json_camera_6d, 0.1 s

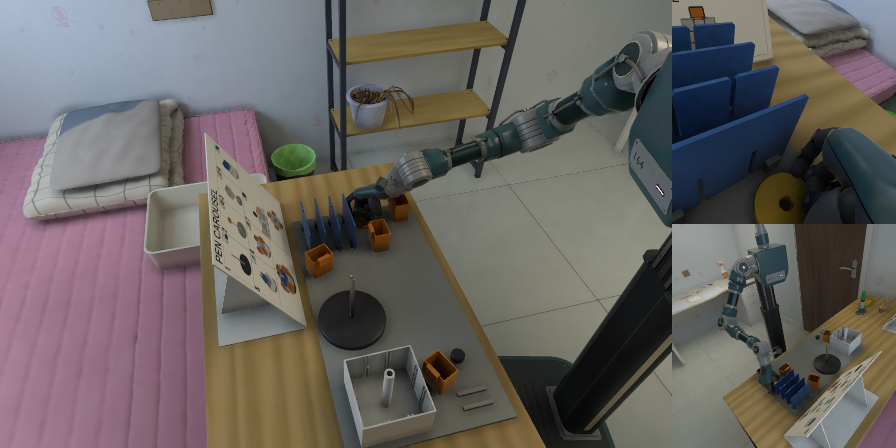R 65 -3 1242, -19 87 46, -73 -44 53, 31, tips 17 15 108, 16 79 107, 6 44 67, -10 40 59, -21 40 54. Base. Camera 884, -2 -71 -71
{"arm": {"position": [0.065, -0.003, 1.242], "rotation": [-0.662, 0.237, -0.711, -0.725, -0.442, 0.528], "gripper": 0.031, "thumb": [0.017, 0.015, 0.108], "index": [0.016, 0.079, 0.107], "middle": [0.006, 0.044, 0.067], "ring": [-0.010, 0.040, 0.059], "little": [-0.021, 0.040, 0.054]}, "base": [0.000, 0.000, 0.000]}

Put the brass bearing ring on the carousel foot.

{"arm": {"position": [0.066, -0.001, 1.243], "rotation": [-0.668, 0.238, -0.705, -0.722, -0.439, 0.535], "gripper": 0.016, "thumb": [0.017, 0.036, 0.103], "index": [0.019, 0.060, 0.102], "middle": [0.006, 0.044, 0.065], "ring": [-0.010, 0.041, 0.057], "little": [-0.021, 0.041, 0.053]}, "base": [0.000, 0.000, 0.000]}
